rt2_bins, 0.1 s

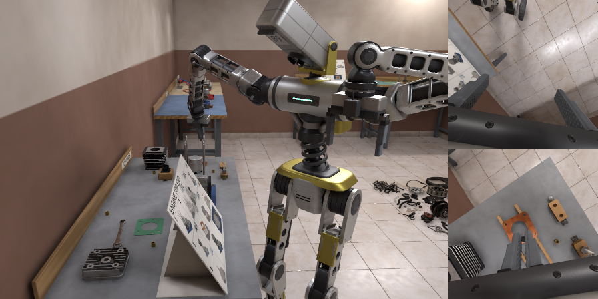R -65 -682 933, -29 -14 -95, -43 90 0, 8. L 330 270 1183, 0 0 -100, 0 100 0, 110. Base. Camera 1117 573 1431, -70 -64 -32, -68 73 0

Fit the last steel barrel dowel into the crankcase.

0 137 126 136 129 127 158 255 128 128 128 128 128 128 0 128 128 128
